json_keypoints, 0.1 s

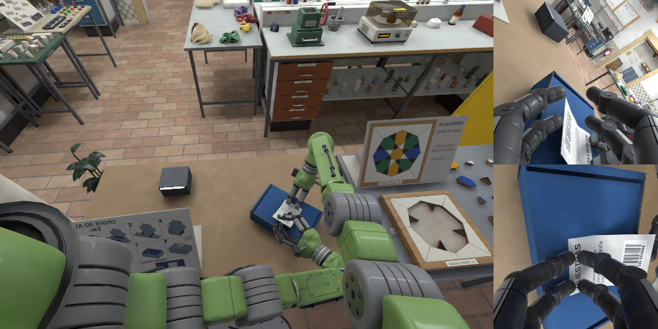R 538 -76 93, -42 16 -89, -83 33 46, 1, tips 18 -8 146, 18 10 147, -18 9 147, -18 -8 146. L 432 -35 133, 59 78 -22, 60 -23 77, 21, tips 18 19 146, 18 -19 147, -18 -22 146, -18 19 147. Base. Camera 107 15 845, 60 14 -79, 22 -97 0
{"right": {"points": [589.3, -95.8, 200.1, 547.1, -79.6, 88.4, 529.5, -72.6, 98.1], "thumb": [18.3, -7.6, 146.0], "index": [18.4, 9.6, 147.1], "middle": [-18.4, 9.3, 146.8], "ring": [-18.4, -8.0, 146.2]}, "left": {"points": [361.3, -127.9, 159.9, 444.4, -39.7, 149.0, 419.7, -30.0, 117.3], "thumb": [18.5, 18.5, 146.2], "index": [18.4, -18.8, 146.5], "middle": [-18.4, -22.4, 146.5], "ring": [-18.4, 18.7, 146.6]}, "base": [0.0, 0.0, 0.000]}

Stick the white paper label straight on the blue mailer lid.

{"right": {"points": [587.7, -96.1, 196.5, 549.0, -81.3, 82.9, 524.1, -71.3, 96.7], "thumb": [18.8, -15.7, 149.2], "index": [18.4, 9.9, 146.7], "middle": [-18.4, 9.4, 146.8], "ring": [-18.4, -14.3, 148.8]}, "left": {"points": [333.0, -109.3, 161.3, 422.0, -27.9, 143.8, 397.1, -18.3, 111.7], "thumb": [18.5, 18.6, 146.2], "index": [18.4, -18.7, 146.3], "middle": [-18.4, -19.8, 146.5], "ring": [-18.4, 18.9, 146.5]}, "base": [0.1, 0.1, 0.000]}
